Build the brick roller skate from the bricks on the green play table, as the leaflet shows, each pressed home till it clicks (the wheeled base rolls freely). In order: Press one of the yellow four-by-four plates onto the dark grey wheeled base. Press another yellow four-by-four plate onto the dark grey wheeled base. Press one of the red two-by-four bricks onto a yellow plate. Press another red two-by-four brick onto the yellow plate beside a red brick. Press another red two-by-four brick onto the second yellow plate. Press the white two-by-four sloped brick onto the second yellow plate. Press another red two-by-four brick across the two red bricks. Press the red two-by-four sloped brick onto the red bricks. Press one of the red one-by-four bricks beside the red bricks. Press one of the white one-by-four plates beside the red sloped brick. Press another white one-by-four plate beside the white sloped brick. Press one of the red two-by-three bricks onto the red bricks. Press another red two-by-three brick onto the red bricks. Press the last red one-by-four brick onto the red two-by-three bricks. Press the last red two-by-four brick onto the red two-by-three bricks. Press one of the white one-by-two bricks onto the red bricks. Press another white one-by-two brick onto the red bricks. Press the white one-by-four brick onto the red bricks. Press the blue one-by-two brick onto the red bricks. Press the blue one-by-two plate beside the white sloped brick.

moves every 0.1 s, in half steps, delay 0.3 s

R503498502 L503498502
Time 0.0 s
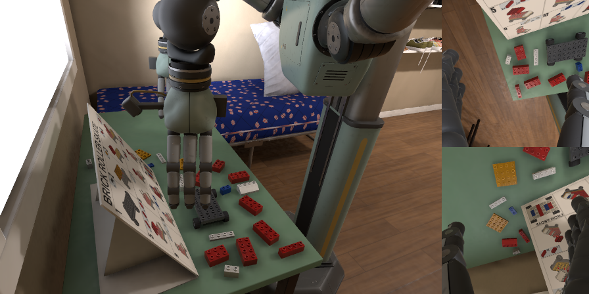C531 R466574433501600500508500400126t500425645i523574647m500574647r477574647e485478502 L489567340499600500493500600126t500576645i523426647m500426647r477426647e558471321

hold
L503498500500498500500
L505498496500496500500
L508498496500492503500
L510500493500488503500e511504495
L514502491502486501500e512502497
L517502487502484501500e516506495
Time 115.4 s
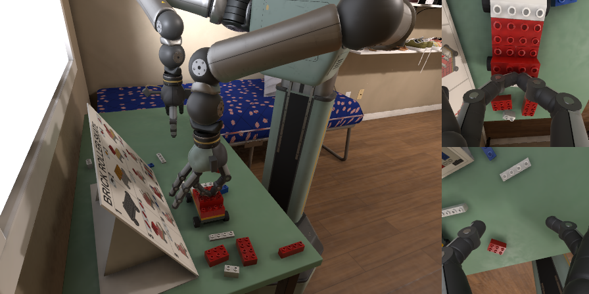C531 R465601449500600500487500599075t500453645i523598634m500546646r477602629e429497504 L497610377506600502595493531000t500510641i523404634m500498645r477403634e558507365

Lt500498502
Lt500496501
Lt500495500
L502506502t500495500
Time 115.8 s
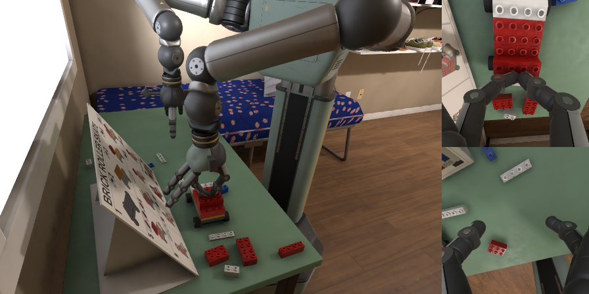C531 R464602449500600500487500599075t500453645i523598634m500546646r477602629e429498504 L496610377507600503595492531000t500512644i523398629m500498646r477397629e557507365

L502504500t500494497i500501501m500509496r500501501
L502502500t500487494i500505504m500519490r500504504
Lt500481489i500506505m500528482r500506505
L504500502t500482490i500506505r500507506
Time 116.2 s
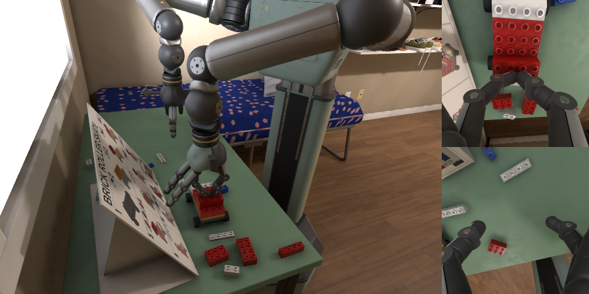C531 R464601449500600500487500599075t500453645i523598634m500546646r477602629e429497505 L497609377507600502595493532000t500510645i523398629m500496647r477397629e558506365

Li500506505r500506505
Lt500483491i500507505r500506505
Li500507505m500527483r500506505
Li500507504
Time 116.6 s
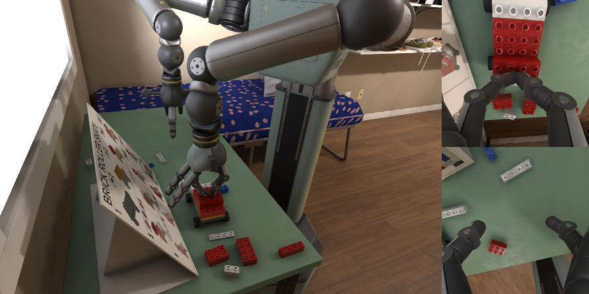C531 R464601449500600500487500599075t500453645i523598634m500546646r477602629e429497505 L497610377507600502595493531000t500508644i523403633m500497646r477403634e558506365

Li500507504r500503502
L502496502i500507504
Li500507504
L502494500i500507503r500499499
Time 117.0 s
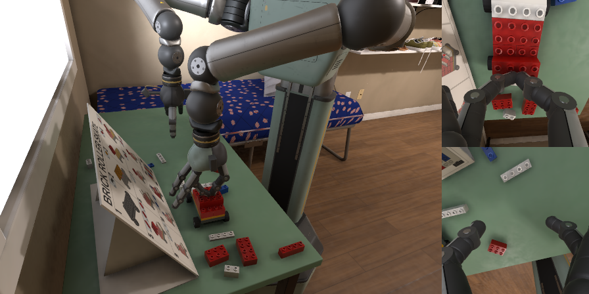C531 R464601449500600500487500599075t500453645i523598634m500546646r477602629e429497505 L497610377507600502595493531000t500508644i523411639m500497646r477410639e558506365

L502492500t500490495i500507503m500518490r500502501
L502486500t500497498i500507503m500508496r500504502
L504482500t500500499i500504502m500503498r500498499
L504486500t500500499i500496498m500502498r500491495
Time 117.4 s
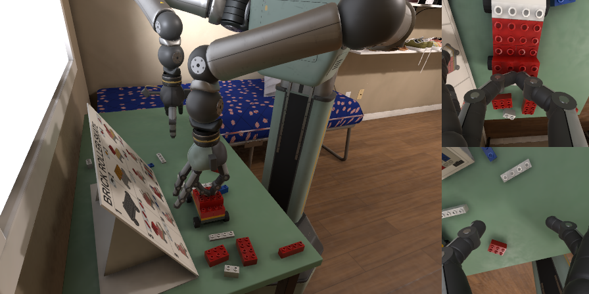C531 R464601449500600500487500599075t500453645i523598634m500546646r477602629e429497505 L497609377507600502595493531000t500508644i523419644m500497646r477413641e558506365

L502492502i500490495r500488492
Li500488494r500490493
Li500491495
Li500494497m500503499r500493495
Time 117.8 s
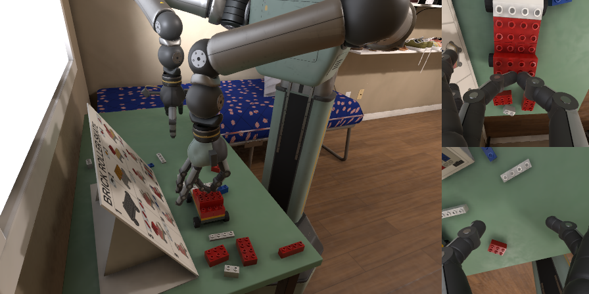C531 R464601449500600500487500599075t500453645i523598634m500546646r477602629e429497505 L497606377506600502595493531000t500510644i523424646m500496646r477416643e559504364

Li500496498
hold
Rt500499500 L504498500
R496500500500510500500m500501500 L508488499r500498498
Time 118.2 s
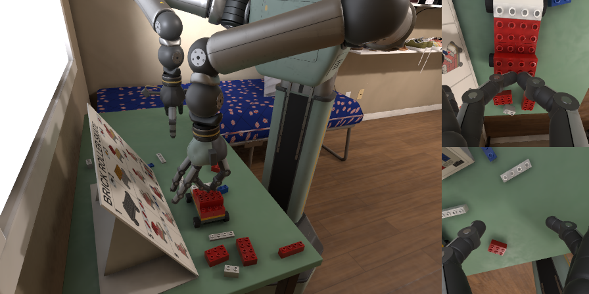C531 R464601449500600500487500599075t500453645i523598634m500546646r477602629e429497505 L497606377506600502595493531000t500510644i523412640m500496646r477409639e559504364

R484502502500524500500 L516470498
R476504504502534500500 L540466498500500502500
R476506504502538500500 L572476497e563480467
R478506504500538500500 L596490492498500502500e580486462
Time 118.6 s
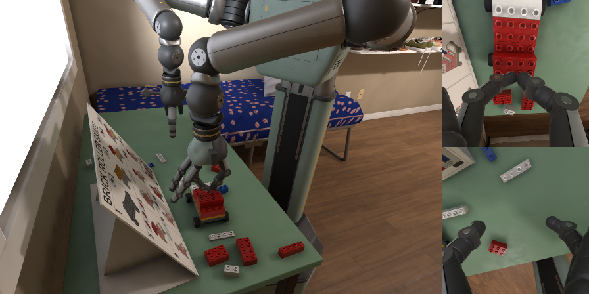C531 R464602449500600500490500600076t500452645i523598634m500546646r477602629e429498505 L497605377507600502595493531000t500510644i523410639m500496646r477406637e559504364

R476506502500536502500 L608496491498500504500e596494460
R474504503500536502500 L608498493e599496466
R474504503500538500500 L608500493500500502500e596500474
R474506505500538500500 L608502493500500502500m500504499e600500480
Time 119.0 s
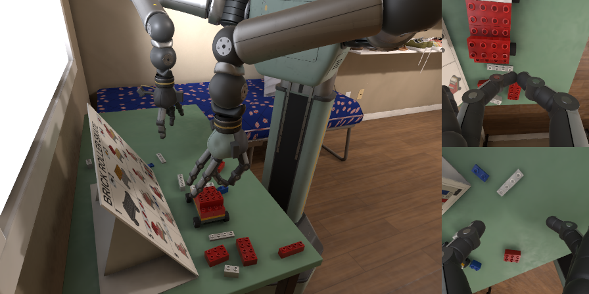C531 R458603450501600501517499599076t500452645i523598634m500546646r477602629e429499508 L511600376505600501595495531000t500510644i523410639m500496646r477409638e573500358

R474506505500536500500 L608500491500500502500t500498500
R474504505500536500500 L608500491498500502500
R474504505500538500500 L606500493498500502500
R476506504500538500500 L596502494
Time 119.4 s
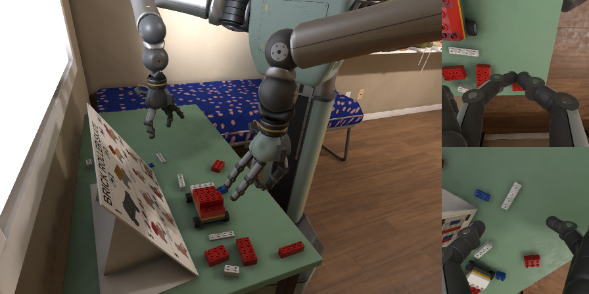C531 R452605450501600501544498590076t500452645i523598634m500546646r477602629e428501511 L534600374502600501595498531000t500510644i523410639m500496646r477409639e596499351

R476506502500536500500 L582504496500500502500
R474506503500536500500 L556504496e558504512
R472506505500536500500e500500504 L524500500e517496506
R472506505500536500500 Le496498500
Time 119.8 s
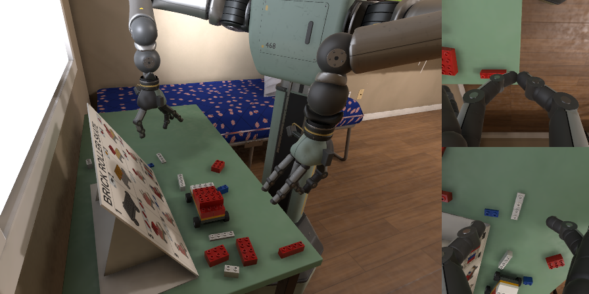C531 R446606451502600501567498574076t500452645i523598634m500546646r477602629e428503515 L556601372500600500595500531000t500510644i523410639m500496647r477409639e620501351

R472506503498538500500
R474506505500538500500
R476504504500536502500
R476504504500536502500
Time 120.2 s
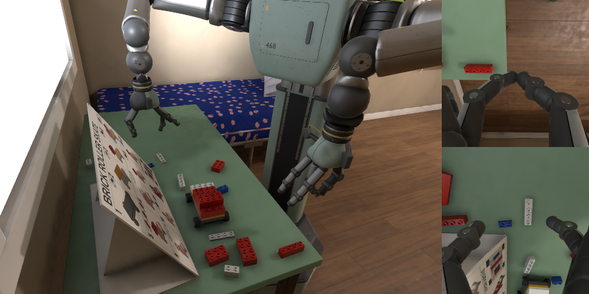C531 R440608451502600501585498553076t500452645i523598634m500546646r477602629e428504516 L563601372499600500595500531000t500510644i523410639m500496647r477409639e628501352

R474506505500536500500
R474506503500536500500
R474506503500538500500
R476504502498538500500
